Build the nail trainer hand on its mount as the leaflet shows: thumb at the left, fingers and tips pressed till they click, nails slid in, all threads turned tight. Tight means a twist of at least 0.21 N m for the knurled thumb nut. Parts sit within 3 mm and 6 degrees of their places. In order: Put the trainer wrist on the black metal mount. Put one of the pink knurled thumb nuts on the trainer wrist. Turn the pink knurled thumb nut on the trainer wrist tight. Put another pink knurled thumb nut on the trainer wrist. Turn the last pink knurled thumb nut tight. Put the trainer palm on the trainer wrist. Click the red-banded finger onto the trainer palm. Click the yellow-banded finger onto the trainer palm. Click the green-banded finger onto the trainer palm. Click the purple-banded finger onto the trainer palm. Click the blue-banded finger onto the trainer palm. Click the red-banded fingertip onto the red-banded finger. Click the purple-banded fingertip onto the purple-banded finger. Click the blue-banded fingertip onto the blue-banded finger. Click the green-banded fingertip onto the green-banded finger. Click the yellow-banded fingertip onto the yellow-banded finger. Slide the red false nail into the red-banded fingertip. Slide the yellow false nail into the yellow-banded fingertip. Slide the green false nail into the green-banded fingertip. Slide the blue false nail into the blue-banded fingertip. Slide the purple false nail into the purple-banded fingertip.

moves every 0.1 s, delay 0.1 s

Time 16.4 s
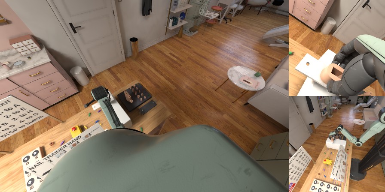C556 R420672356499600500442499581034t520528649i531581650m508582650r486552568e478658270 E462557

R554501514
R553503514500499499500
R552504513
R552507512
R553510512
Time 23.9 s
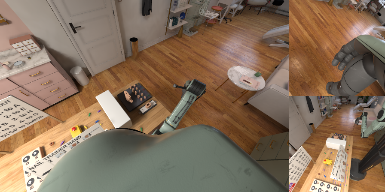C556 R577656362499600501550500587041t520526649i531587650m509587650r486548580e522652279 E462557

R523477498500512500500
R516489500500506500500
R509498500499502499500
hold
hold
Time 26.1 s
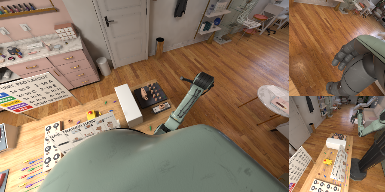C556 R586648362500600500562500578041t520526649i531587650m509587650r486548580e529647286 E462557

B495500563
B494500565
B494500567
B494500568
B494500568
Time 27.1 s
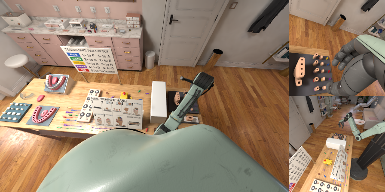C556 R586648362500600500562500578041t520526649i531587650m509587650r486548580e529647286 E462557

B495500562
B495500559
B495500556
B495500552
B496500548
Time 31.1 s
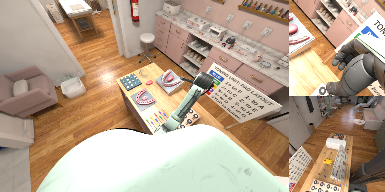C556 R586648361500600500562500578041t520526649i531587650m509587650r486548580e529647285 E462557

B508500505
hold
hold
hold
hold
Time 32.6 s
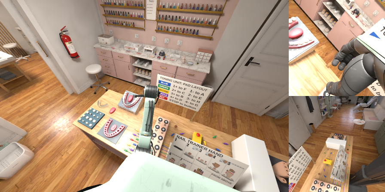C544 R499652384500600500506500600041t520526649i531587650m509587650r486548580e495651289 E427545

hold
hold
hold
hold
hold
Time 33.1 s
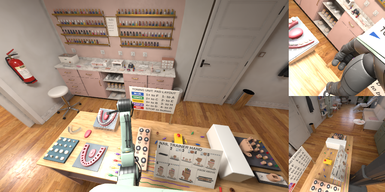C539 R464653378500600500483500599041t520526649i531587650m509587650r486548580e482652285 E414540

hold
R504501500500501500500
R510504501500502500500
R517514502500507500500
R522526502500513500500
R525533502500516500500
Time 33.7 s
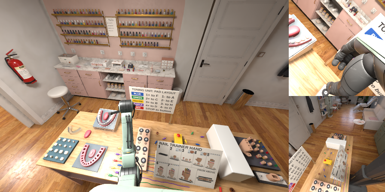C539 R469656378500600500488500599041t520526649i531587650m509587650r486548580e484653283 E414540

R526534502500517500500
R527534503501518499500
R528534503501518499500
R529533503500518499500
R529532503500518499500
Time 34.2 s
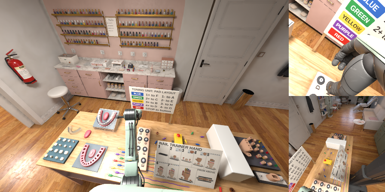C539 R483674380500600500521500598041t520526649i531587650m509587650r486548580e487658274 E414540

R529531504501518499500
R530531504501518499500
R531530504501518500500
R531530504501518500500
R532529504500518499500
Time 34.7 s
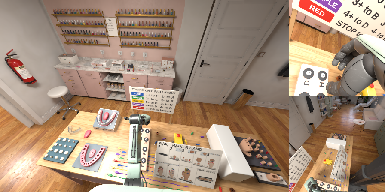C539 R500692383499600500553500585041t520526649i531587650m509587650r486548580e489659272 E414540

R531528504500517499500
R531527505501517499500
R532527505501518499500
R532528505500518500500
R531528505500518500500
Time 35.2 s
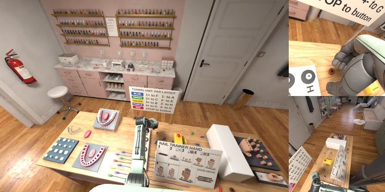C539 R517708385500600500578500563041t520526649i531587650m509587650r486548580e492657277 E414540

R527528504500517499500
R523528504501515499500
R515527503501510499500
R507524501500505499500
R502514500
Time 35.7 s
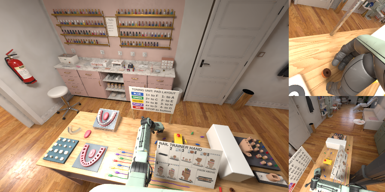C539 R530724387500600500592501539041t520526649i531587650m509587650r486548580e495651287 E414540

R500504500
R500499500501500500500
hold
hold
R505503506500501500500
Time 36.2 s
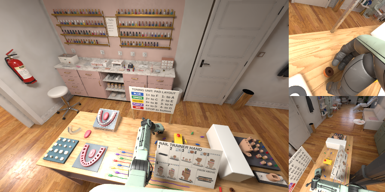C539 R531727387500600500593500537041t520526649i531587650m509587650r486548580e495650289 E414540

R508506512
R506507510500501500500
R502510503
R500512499
R500510500
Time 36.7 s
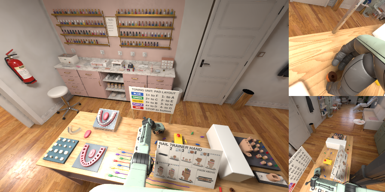C539 R533731390500600500593500536041t520526649i531587650m509587650r486548580e497645295 E414540

R500506500
hold
hold
hold
R499499499
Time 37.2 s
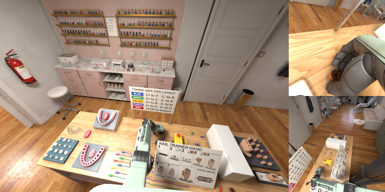C539 R533734391500600500593500536041t520526649i531587650m509587650r486548580e497643297 E414540

Rt500502500i500498500m500498500
Rt500505500i500495500m500495500
Rm500495500
Rt500504500i500495500m500495500
Rt500504500i500495500m500495500
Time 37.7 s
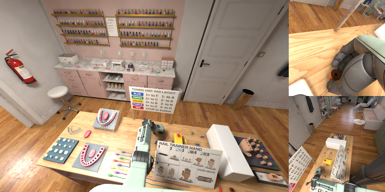C539 R533734391500600500593500536033t520530649i531582650m509582650r486548580e497644297 E414540

Rt500504500i500495500m500495500
Rt500504500i500495500m500495500
Rt500504500i500495500m500495500
Rt499500500i500495500m500494500
Rt500503499i500499499m500498499
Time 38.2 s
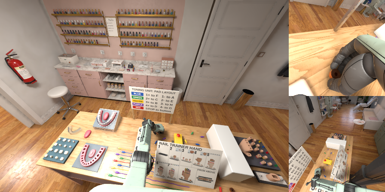C539 R533734391500600500593500536022t520534649i531575650m509575650r486548580e497644297 E414540

Rt500510498i499497499m499497498r500501498
Rt501516495i499496498m499495497r500500496
R500497500t501516495i499494498m499493497
R500488499500498500500t501515496i499492498m500492497r500500497
R499478499500495500500r500500497
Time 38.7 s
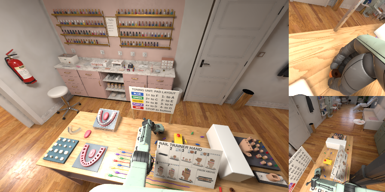C539 R533733391500600500593500536019t520537648i531575650m508575650r486548576e497644296 E414540

R498474497500491500500r500500497
R496475495500486500500r500501497
R494477494500483500500r500501497
R493477494500482500500
R493478494500482500500r500501497
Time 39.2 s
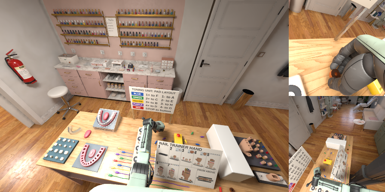C539 R532720389500600500584500554019t520536648i531574650m508574650r486549571e497653284 E414540

R493478494500482500500
R493478494500482500500
R493478495500481500500r500502498
R493478495499481501500
R494477495499482501500
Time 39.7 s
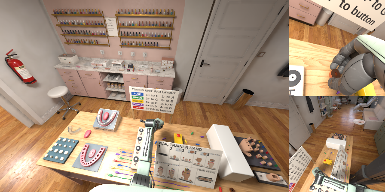C539 R528708386501600501560499580019t520536648i531574650m508574650r486551568e497658274 E414540

R494477495500482501500
R494477496500482500500
R495477496500482500500
R495477496499482501500
R496477497499482501500
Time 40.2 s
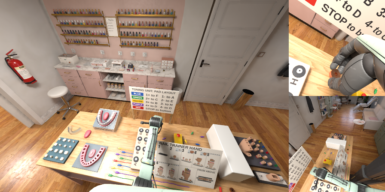C539 R524695383501600501528499596019t520536648i531574650m508574650r486552567e499659272 E414540

R496476498500482501500
R496476497500482501500
R496477497499482501500
R497476497499483500500
R498476497499484500500
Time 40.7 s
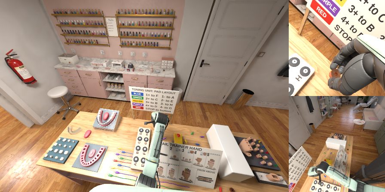C539 R522682382501600501493499600019t520536648i531574650m508574650r486552567e503657275 E414540

R498480498499488501500
R498485498499493501500
R498492499
R499497500
hold
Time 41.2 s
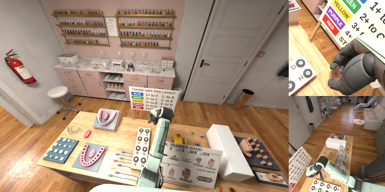C539 R520673380501600500474500597019t520536648i531574650m508574650r486552567e507654280 E414540

hold
hold
B496500498
B490500495
B483500491
B476500488
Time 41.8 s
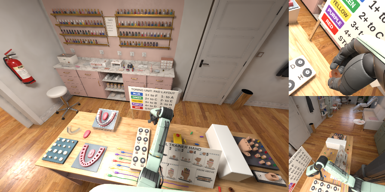C539 R521673380501600500475500597019t520536648i531574650m508574650r486552567e508654280 E414540

B470500485
B464501482
B458501478
R502499499 B452501477
B448501475
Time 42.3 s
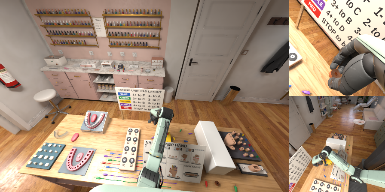C539 R521673380501600500475500597019t520536648i531574650m508574650r486552567e507654280 E414540

B445501473
B442502471
B439502470
B437502471
B437502470
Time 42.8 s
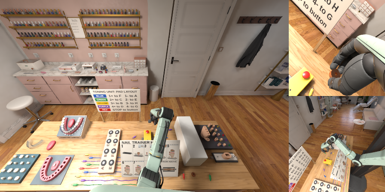C539 R521673380500600500475500597019t520536648i531574650m508574650r486552567e507654280 E414540

B437502469
B438502470
B440502471
B443502473
B446501475
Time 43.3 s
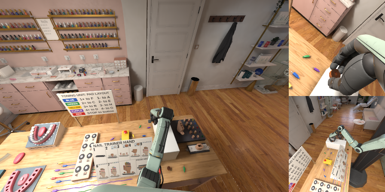C539 R520673380500600500475500597019t520536648i531574650m508574650r486552567e506654280 E414540

B450501476
B455501477
B460501480
B466501483
R497500500 B472501486
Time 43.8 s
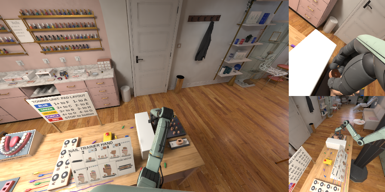C539 R520673380500600500475500597019t520536648i531574650m508574650r486552567e506654280 E414540

B478500491
B485500494
B492500495
B499500495
B505500491
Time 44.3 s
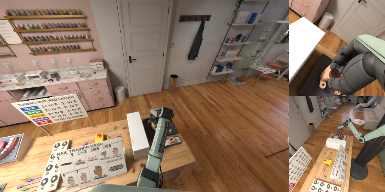C539 R520673380500600500475500597019t520536648i531574650m508574650r486552567e506654280 E414540

B510500482
Ri498492497 B515500472
R501499500 B519500463
B523499456
R500500500 B527499449
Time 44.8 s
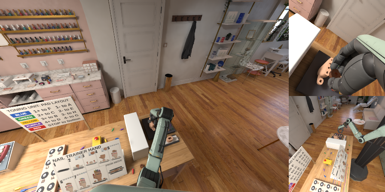C539 R520673380500600500475500597019t520536648i531574650m508574650r486552567e506654280 E414540

B530499445
B532498440
R500500500 B534498436
B535498435
B535498435
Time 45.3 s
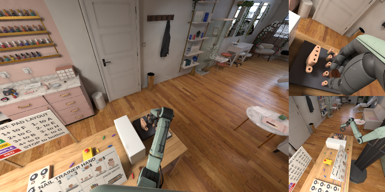C539 R521673380500600500475500597019t520536648i530574650m508574650r486552567e507654280 E414540

R500499500 B535498435
B534498437
B533498440
R500500500 B530498445
B526498452
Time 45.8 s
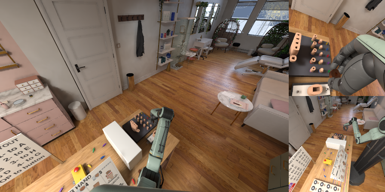C539 R521673380500600500475500597019t520536648i530574650m508574650r486552567e507654280 E414540

B523499459
B519499467
R499500500 B514499474
B510499483
B505499493
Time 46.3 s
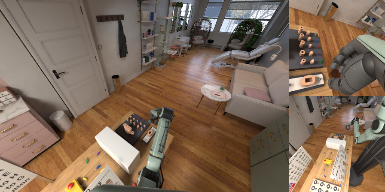C539 R521673380500600500475500597019t520536648i530574650m508574650r486552567e507654280 E414540

hold
R500499499
hold
hold
hold
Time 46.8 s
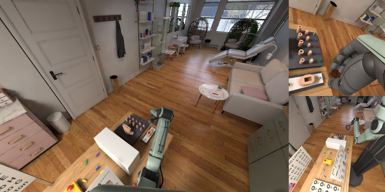C539 R520673380500600500475500597019t520536648i530574650m508574650r486552567e506654280 E414540

R498506499500497500500 B500500500
R497512498500494500500
R497516497500489500500
R497516497500485500500
R497517498500482500500
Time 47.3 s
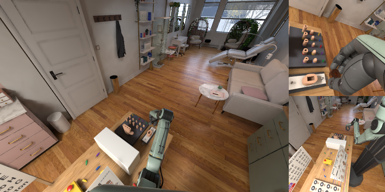C539 R519677379501600500465501594019t520536648i530574650m508574650r486552567e507654279 E414540

R497516498500481500500
R497516497500482501500
R496516496500482501500
R495515496500482500500
R495515497500482500500
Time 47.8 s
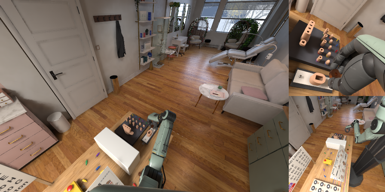C539 R517687378500600500435500576019t520536648i530574650m508574650r486552567e510652281 E414540

R495515496500482500500
R495515496500482500500
R494515496500481500500
R494514496500481501500
R494513495500482501500
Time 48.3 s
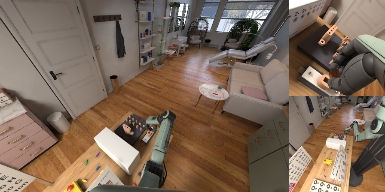C539 R514696376501600500412501548019t520536648i530574650m508574650r486552567e511649286 E414540

R493514494500482500500
R492514494500482500500
R492514494500482500500
R493513494500482500500
R493513494500482500500
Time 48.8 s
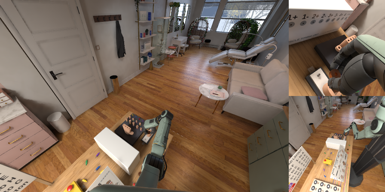C539 R510704373500600500401500515019t520536648i530574650m508574650r486552567e512644293 E414540

R493515495500483500500
R494517496499485500500
R497520497499491500500
R499520498500496500500
R500513499
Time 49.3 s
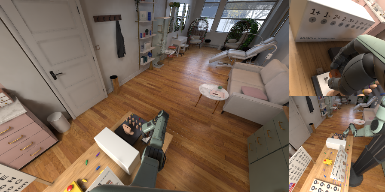C539 R507713370499600500401499486019t520536648i530574650m508574650r486552567e511638300 E414540

hold
hold
hold
hold
R496502502500499499500
